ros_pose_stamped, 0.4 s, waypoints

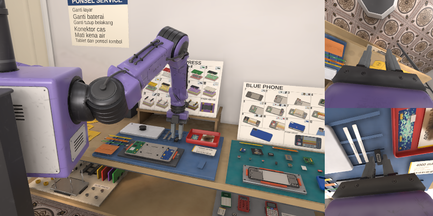R 515 -450 44, 0 0 -100, -30 -95 0, 24. L 327 72 141, 0 0 -100, 0 100 0, 40. Camera -515 -399 527, 95 2 -32, 2 -100 1
right_pose: {position: {x: 0.5149, y: -0.4499, z: 0.0436}, orientation: {x: -0.989, y: 0.151, z: 0.002, w: 0.002}}
right_gripper: {position: 0.0240}
left_pose: {position: {x: 0.3272, y: 0.0723, z: 0.1410}, orientation: {x: 0.001, y: -1.000, z: 0.001, w: 0.000}}
left_gripper: {position: 0.0403}

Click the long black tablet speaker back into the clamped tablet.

right_pose: {position: {x: 0.5150, y: -0.4498, z: 0.0322}, orientation: {x: -0.989, y: 0.151, z: -0.001, w: 0.001}}
left_pose: {position: {x: 0.3270, y: 0.0727, z: 0.1408}, orientation: {x: 0.001, y: -1.000, z: 0.001, w: 0.000}}
